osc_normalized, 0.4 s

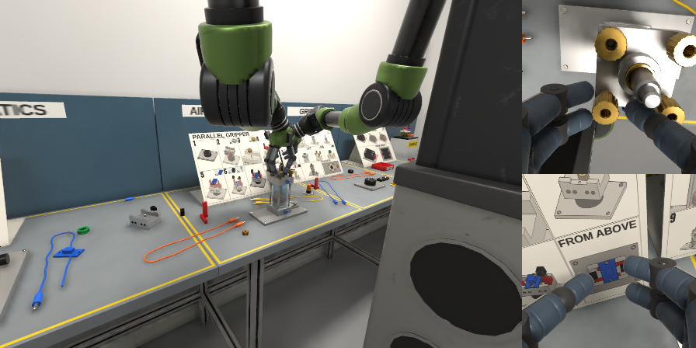R 639 -320 172, 65 -12 -75, -18 -98 0, 23, tips 0 -20 146, 12 19 147, -12 20 147. L 436 -156 172, 0 0 -100, 0 -100 0, 23, tips 0 21 145, 12 -20 146, -12 -19 146. Base. Camera -152 318 388, 79 -53 -29, -55 -83 3

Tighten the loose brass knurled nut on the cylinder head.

[0.000, 0.000, 0.000, 0.000, 0.000, 0.000, 0.64, 0.000, 0.000, 0.000, 0.000, 0.000, 0.000, 0.000, 0.000, 0.000, 0.000, 0.003, 0.010, 0.000, 0.000, 0.000, 0.81, 0.000, -0.044, 0.000, 0.000, 0.041, 0.000, 0.000, 0.040, 0.000, 0.000, 0.000, 0.000]
